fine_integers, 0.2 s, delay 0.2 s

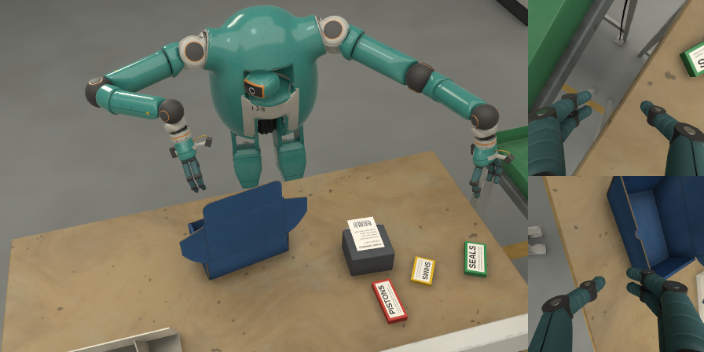R 454 -268 977, 38 20 -90, 92 -8 37, 29, tips 0 -24 145, 12 22 146, -12 22 147. L 593 572 935, 19 13 -97, 57 -82 0, 68, tips 0 43 146, 12 -42 147, -12 -42 147. Base. Camera 1715 -196 2180, -72 7 -69, 15 99 -5
45431,-26807,97691,21227,20447,6357,2900,0,-2368,14530,1152,2244,14639,-1151,2240,14673,59332,57210,93474,-29126,-9181,-3424,6813,0,4329,14566,1152,-4196,14653,-1152,-4192,14655,0,0,0

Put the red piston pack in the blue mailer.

45490,-26871,97645,21237,20452,6353,2943,0,-2399,14538,1151,2233,14614,-1151,2287,14643,59418,57158,93458,-29121,-9178,-3427,6840,0,4378,14573,1152,-4263,14662,-1151,-4268,14666,-480,3245,-347
